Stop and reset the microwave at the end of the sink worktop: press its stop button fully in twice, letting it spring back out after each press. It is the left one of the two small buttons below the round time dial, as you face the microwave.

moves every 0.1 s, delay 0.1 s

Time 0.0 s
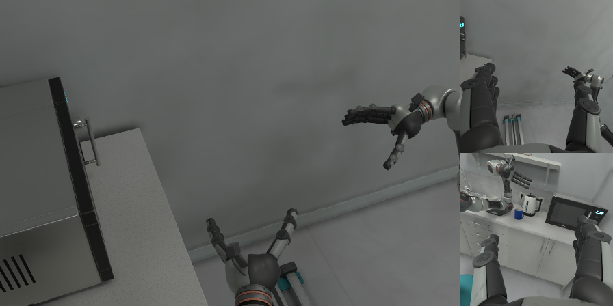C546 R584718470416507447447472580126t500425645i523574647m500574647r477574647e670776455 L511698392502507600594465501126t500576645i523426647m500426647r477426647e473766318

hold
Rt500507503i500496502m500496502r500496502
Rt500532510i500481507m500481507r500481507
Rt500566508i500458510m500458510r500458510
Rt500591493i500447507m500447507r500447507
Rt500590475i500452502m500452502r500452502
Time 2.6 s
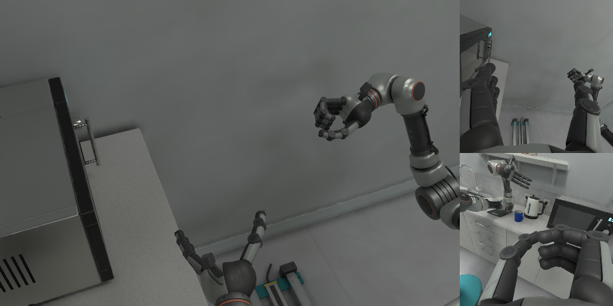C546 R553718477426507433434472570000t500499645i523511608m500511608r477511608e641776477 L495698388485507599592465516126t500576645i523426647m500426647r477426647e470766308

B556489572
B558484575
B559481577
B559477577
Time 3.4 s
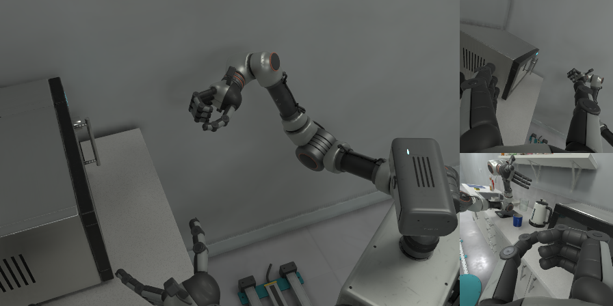C546 R483718481464507407410472533000t500500645i523511608m500511608r477511608e561776520 L470698376443507582575465556126t500576645i523426647m500426647r477426647e484767292

B539468564
B533471558
B527473551
B522477543
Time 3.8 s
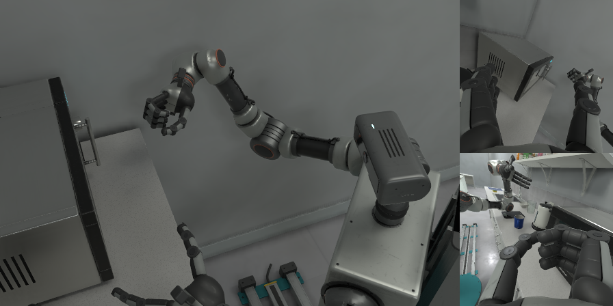C546 R459718477483507402405472514000t500500645i523511608m500511608r477511608e528776530 L469698370427507568562465570126t500576645i523426647m500426647r477426647e499767291

B517481534
B511486525
B506491515
B502496506
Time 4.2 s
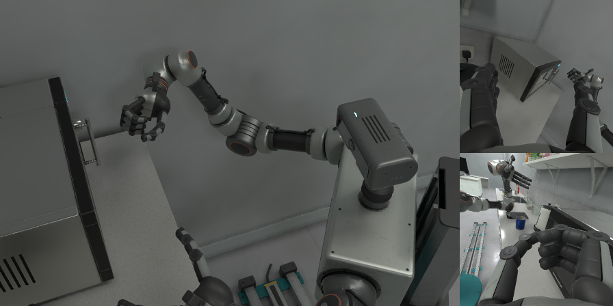C546 R449718472494507400404472504000t500500645i523511608m500511608r477511608e512776533 L470698367420507560554465576126t500576645i523426647m500426647r477426647e509766292

hold
hold
hold
hold
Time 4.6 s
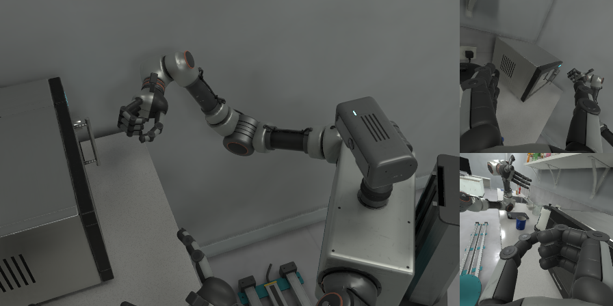C546 R449718471495507400404472503000t500500645i523511608m500511608r477511608e510776533 L471698366419507559553464577126t500576645i523426647m500426647r477426647e510766292

R497508508501505500500
R493516516502510500500
R491523522502514499500
R489528527502517499500
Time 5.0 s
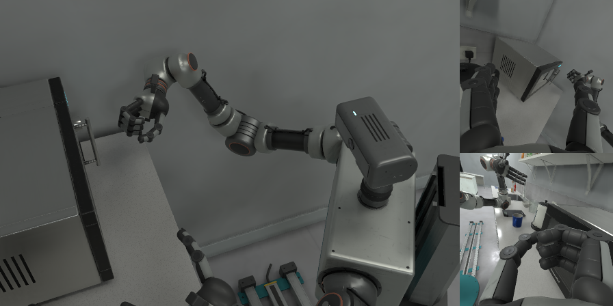C546 R447722474488508401404472509000t500500645i523511608m500511608r477511608e513779536 L471698367419507559553464577126t500576645i523426647m500426647r477426647e510766292

R488530528503518500500
R487530528503519500500
R487530527503519499500
R488529527503518499500
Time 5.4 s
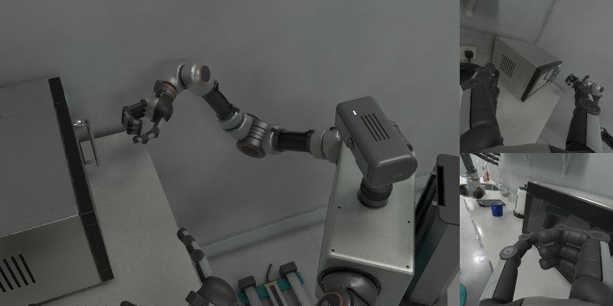C546 R441735487461512409410472534000t500500645i523511608m500511608r477511608e522790543 L471698367419507559553465577126t500576645i523426647m500426647r477426647e510766292

R488529527503518499500
R487530527503519499500
R487530527503519500500
R487529527503519500500e517521497
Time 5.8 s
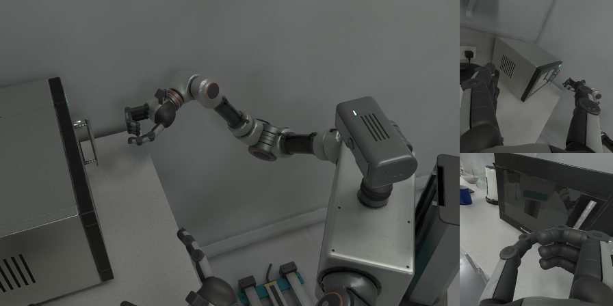C546 R435748499438517424423472557000t500500645i523511608m500511608r477511608e532799547 L471698367419507559553465577126t500576645i523426647m500426647r477426647e510766292

R487530527503519499500
R487530526503518499500
R488528524503517500500
R488525522502516500500
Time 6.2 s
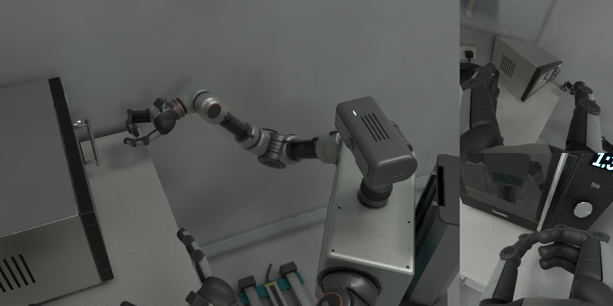C546 R428761512419521445441469575000t500500645i523511608m500511608r477511608e539807546 L471698367419507559553465577126t500576645i523426647m500426647r477426647e510766292

R490520518502514499500
R493515513502510499500
R496508506501505500500
hold
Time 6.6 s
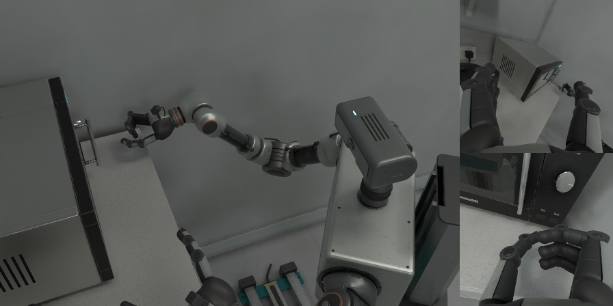C546 R424771521410523463457467584000t500500645i523511608m500511608r477511608e542813542 L471698367419507559553465577126t500576645i523426647m500426647r477426647e510766292

R500500500
hold
R498501499
R487505496
R474510493
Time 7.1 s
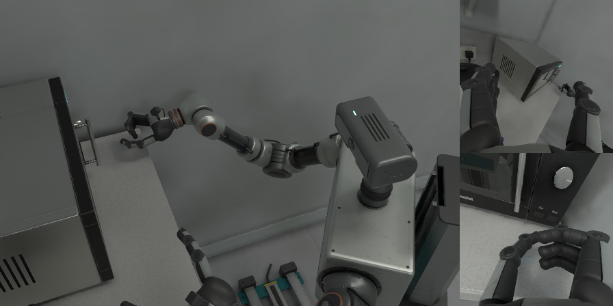C546 R423771521409522464458466584000t500500645i523511608m500511608r477511608e542813541 L471698367419507559553465577126t500576645i523426647m500426647r477426647e510766292

R466513490
R464512488
R469509489
R475506491
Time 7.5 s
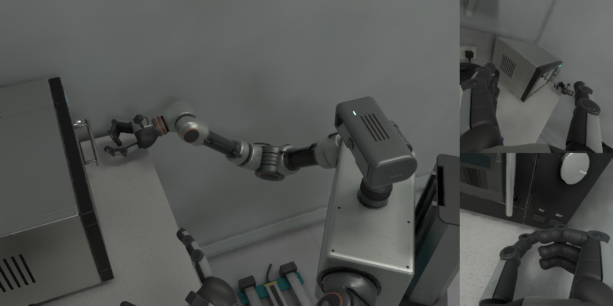C546 R410776517410522464458467584000t500500645i523511608m500511608r477511608e534810535 L471698367419507559553465577126t500576645i523426647m500426647r477426647e511766292

R480503493
R484502494
R488501496
R491500497
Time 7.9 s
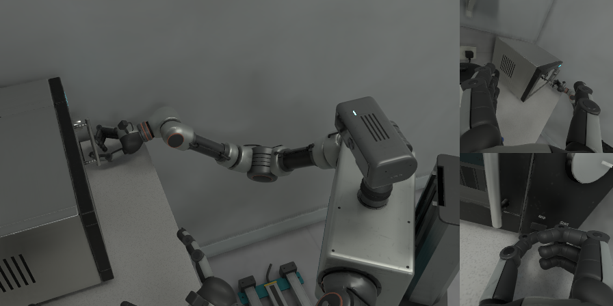C546 R400778513409522464458466584000t500500645i523511608m500511608r477511608e528807531 L471698367419507559553465577126t500576645i523426647m500426647r477426647e510766292

R493499497
R495500498
R497500499t500500501
R497500499t500500501
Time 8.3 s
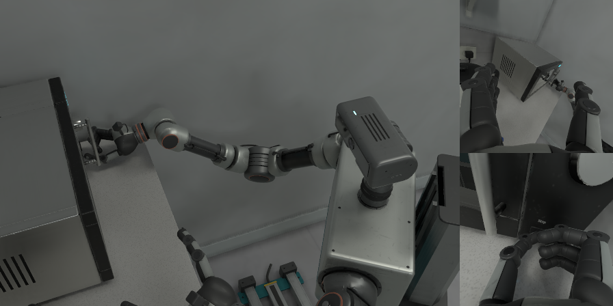C546 R397778512409522464458466584000t500500644i523511608m500511608r477511608e526805529 L471698367419507559553465577126t500576645i523426647m500426647r477426647e510766292

hold
Rt500500501
hold
R502500501
R507500503t500500502
R510501504
R510500504t500499500
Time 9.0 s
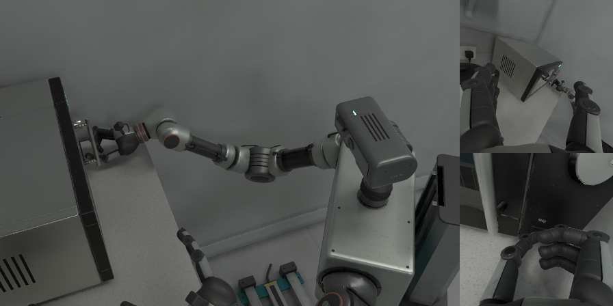C546 R399778513409522464458466584000t500500645i523511608m500511608r477511608e527806530 L471698367419507559553464577126t500576645i523426647m500426647r477426647e511766292

R507500503t500500499
R503500501
R497500499
R492500497
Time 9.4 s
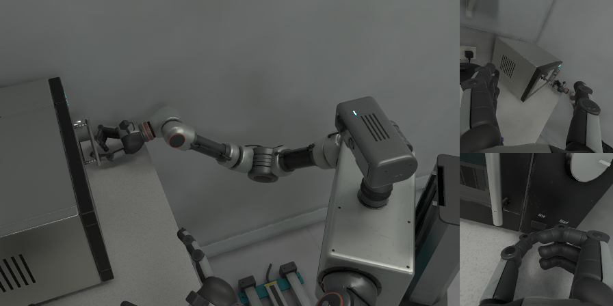C546 R402778514409522464458466584000t500500645i523511608m500511608r477511608e529808531 L471698367419507559553465577126t500576645i523426647m500426647r477426647e510766292

R490500496
R491500496
R493500497
R495500498
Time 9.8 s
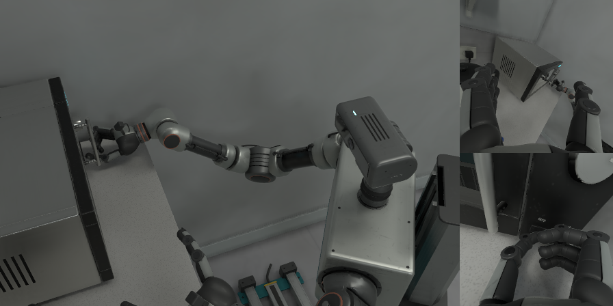C546 R398778512409522464458466584000t500500645i523511608m500511608r477511608e526806530 L471698367419507559553465577126t500576645i523426647m500426647r477426647e510766292

R496500499
hold
hold
R506500503
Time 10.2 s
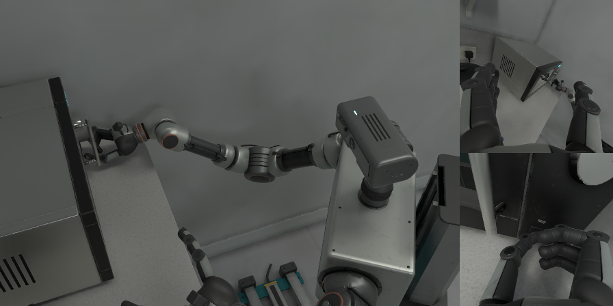C546 R398778512409522464458466584000t500500644i523511608m500511608r477511608e526805529 L471698367419507559553465577126t500576645i523426647m500426647r477426647e510766292

R516499507
R529496511
R538491515
R539486516
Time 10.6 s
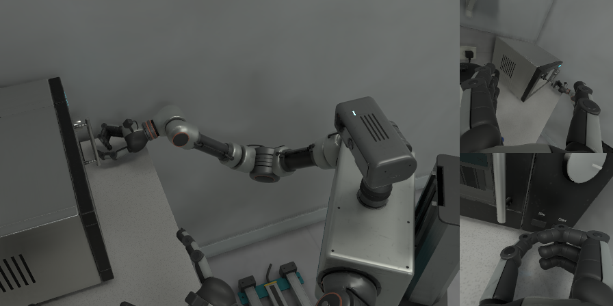C546 R407777516409522464459466585000t500500645i523511608m500511608r477511608e530809532 L471698367419507559553464577126t500576645i523426647m500426647r477426647e510766292

R536484514
R528485510
R518489506
R509493504
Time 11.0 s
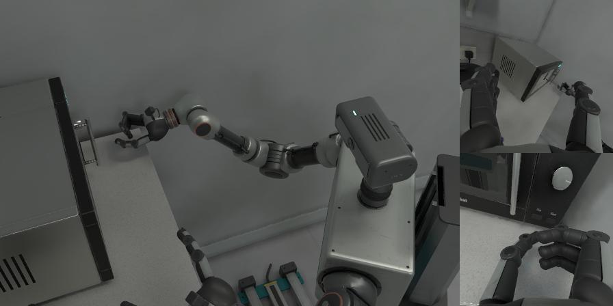C546 R421770521409522465459466585000t500500645i523511608m500511608r477511608e539812540 L471698367419507559553465577126t500576645i523426647m500426647r477426647e510767292

hold
hold
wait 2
Rt500489504i500504511m500504511r500504511
Rt500465508i500520531m500520531r500520531
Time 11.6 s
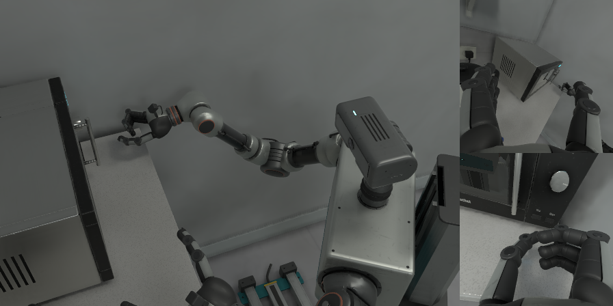C546 R422769522409522464458466584000t500500645i523511609m500511609r477511609e540812541 L471698367419507559553465577126t500576645i523426647m500426647r477426647e510766292

Rt500447506i500546537m500546537r500546537
Rt500438497i500555524m500555524r500555524
Rt500452493i500539508m500539508r500539508
Rt500470492
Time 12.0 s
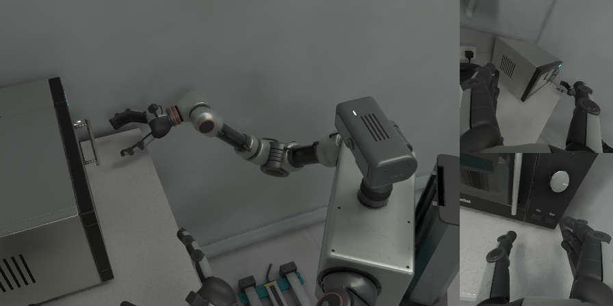C546 R422769522409522464458466584109t500439650i523565648m500566648r477565648e540812541 L471698367419507559553465577126t500576645i523426647m500426647r477426647e510766292

Ri500509499m500508499r500509499
Ri500505499m500505499r500505499
hold
hold
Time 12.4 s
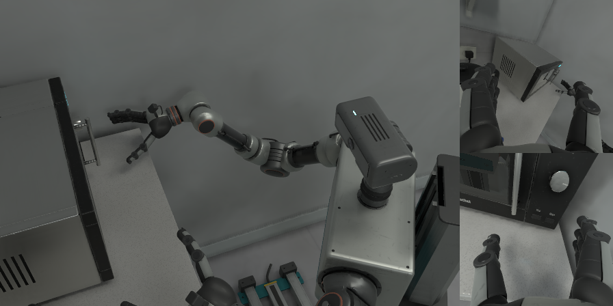C546 R422769522409522464458466584126t500425646i523574647m500574647r477574647e540812541 L471698367419507559553465577126t500576645i523426647m500426647r477426647e510766292

hold
hold
hold
hold
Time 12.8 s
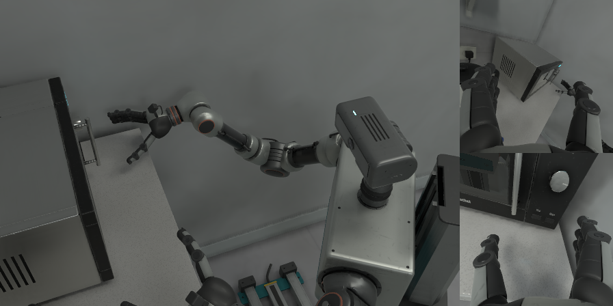C546 R422769522409522464458466584126t500424645i523574647m500574647r477574647e540812541 L471698367419507559553465577126t500576645i523426647m500426647r477426647e510766292

hold
hold
hold
hold
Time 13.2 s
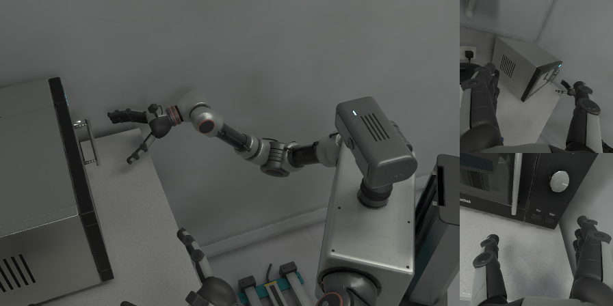C546 R422769522409522464458466584126t500424645i523574647m500574647r477574647e540812541 L471698367419507559553465577126t500576645i523426647m500426647r477426647e510766292

done
